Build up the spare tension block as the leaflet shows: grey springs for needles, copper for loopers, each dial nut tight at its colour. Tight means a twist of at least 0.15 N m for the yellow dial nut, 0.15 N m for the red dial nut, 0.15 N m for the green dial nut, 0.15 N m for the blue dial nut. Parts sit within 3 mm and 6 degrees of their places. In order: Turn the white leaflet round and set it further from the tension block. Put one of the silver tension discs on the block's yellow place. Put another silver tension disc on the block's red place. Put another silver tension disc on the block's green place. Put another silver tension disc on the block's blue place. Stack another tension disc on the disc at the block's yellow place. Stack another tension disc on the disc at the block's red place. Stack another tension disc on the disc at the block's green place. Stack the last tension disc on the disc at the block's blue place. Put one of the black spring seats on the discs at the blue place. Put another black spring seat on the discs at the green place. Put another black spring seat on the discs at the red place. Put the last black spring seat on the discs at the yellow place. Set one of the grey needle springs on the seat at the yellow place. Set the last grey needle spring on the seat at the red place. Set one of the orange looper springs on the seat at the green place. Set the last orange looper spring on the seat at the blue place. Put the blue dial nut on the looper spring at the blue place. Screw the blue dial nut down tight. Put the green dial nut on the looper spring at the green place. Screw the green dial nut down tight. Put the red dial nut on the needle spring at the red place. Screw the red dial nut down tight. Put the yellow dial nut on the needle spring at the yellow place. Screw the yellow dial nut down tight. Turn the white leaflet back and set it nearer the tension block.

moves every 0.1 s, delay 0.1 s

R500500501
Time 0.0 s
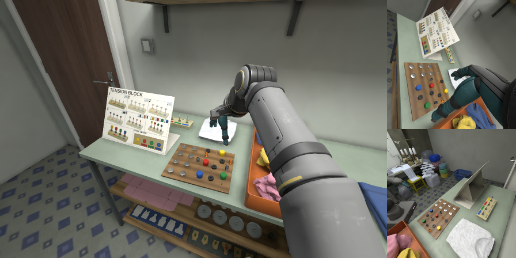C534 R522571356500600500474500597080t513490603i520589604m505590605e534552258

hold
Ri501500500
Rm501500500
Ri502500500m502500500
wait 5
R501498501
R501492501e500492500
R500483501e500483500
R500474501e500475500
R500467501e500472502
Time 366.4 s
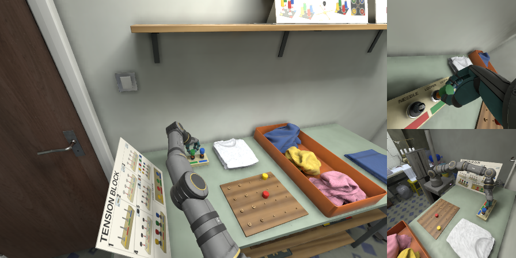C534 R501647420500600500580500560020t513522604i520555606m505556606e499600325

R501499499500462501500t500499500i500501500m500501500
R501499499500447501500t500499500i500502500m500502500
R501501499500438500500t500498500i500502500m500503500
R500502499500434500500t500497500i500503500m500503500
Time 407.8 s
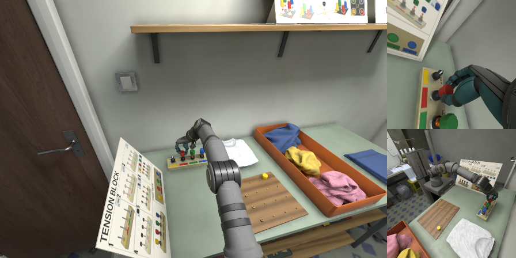C534 R488646417500600500411500546021t513522605i520556605m506556605e523591330

R500499500500540500500t501517495i499492498e481459475
R500499499500556500500
R501500499500563500500
R501500500501564500500
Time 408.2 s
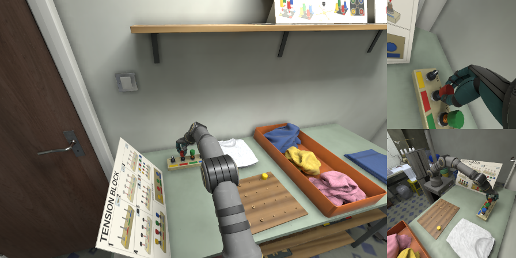C534 R487647417501600499431501573020t512522605i520555605m505555605e518582325

R502500500501564500500
R502499500501564500500
R501499500501565500500
R501498500501565499500
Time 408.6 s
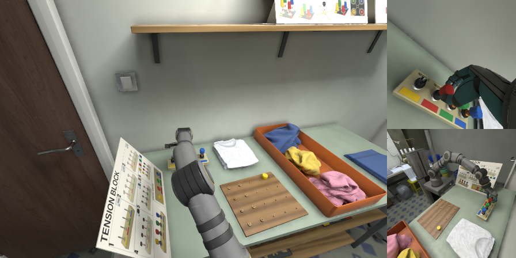C534 R488647417499600498505502600020t513523604i521556605m505556605e502580316

R500498501501565498500
R500499500502550498500
hold
R501499499501512499500
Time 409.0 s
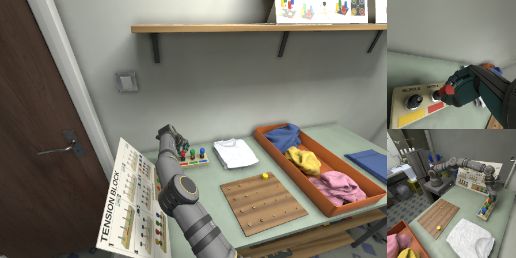C534 R488646417499600500565501576020t512523604i521555605m505556605e492596318

R501499499
hold
hold
R501499499500499500500t501510497i499495498m500495498
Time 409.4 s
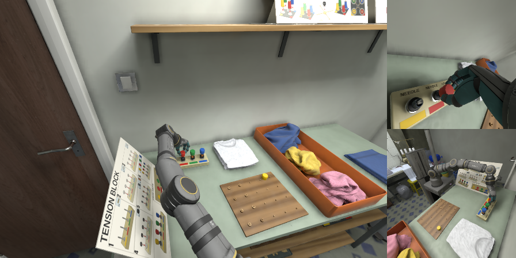C534 R488647417500600500570500572020t512523604i521555605m505556606e493599320

R501499500500495500500t500502500i500499500m500499500
R501499500500479500500t500499500i500501500m500501500
R501499500500460500500t500498500i500501500m500501500e496464479
R501500499500445500500t500499500i500502500m500502500
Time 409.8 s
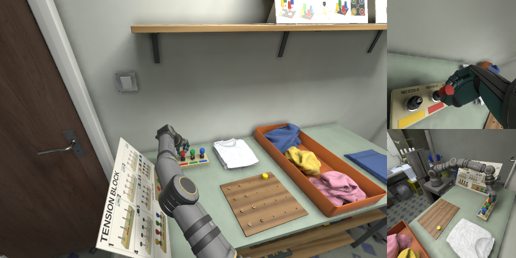C534 R488646417500600500561500580023t513521605i521556606m505557606e492597319

R502501499500439500500t499498500i500503500m500503500
R502501499500437500500t499498500i500503500m500503500
R500499499501437500500
R499496500501436501500t500499500
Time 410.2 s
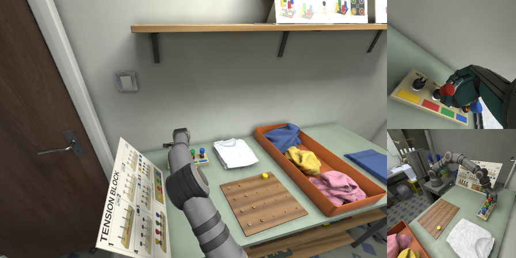C534 R488647417500600498497502600029t512519605i521560606m505560606e498582315

R499495501501436501500i499500500
R500495502501436502500i499500500m501500500
R501496502501439502500
R503496502501456502500
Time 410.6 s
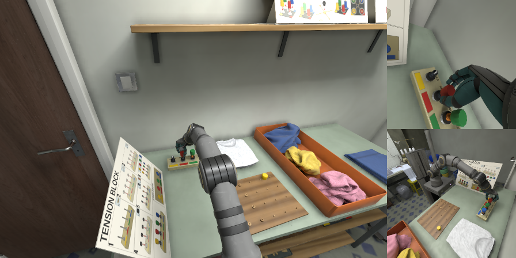C534 R487647417502600499432502574030t512518605i520560606m505561606e517580323

R504498501500475502500
Rt500501500
hold
hold
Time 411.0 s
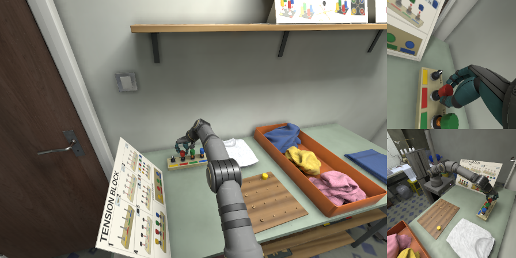C534 R488646417500600500413500550029t512518605i520560606m505561606e523589330

hold
R500499500500499500500t500506500i500494500m500494500
R500499500500498500500
Rt500506500i500494500m500494500
R500500499500497500500t500504499i500498499m500498499
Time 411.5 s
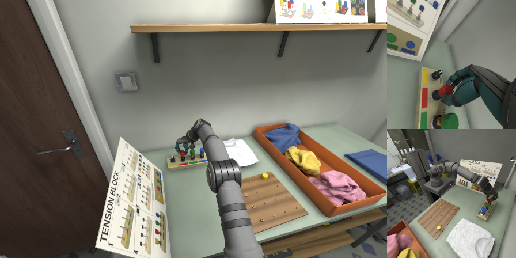C534 R488646417500600500413500549023t513521605i520557606m506557606e523590330

R501500499500497500500t501510497i499495498m500495497
R500500500500500500500t502516495i499492498m500493497
R500499500500519500500t502518495i499491498m499492497e491477488
R500499500500540500500m499491497
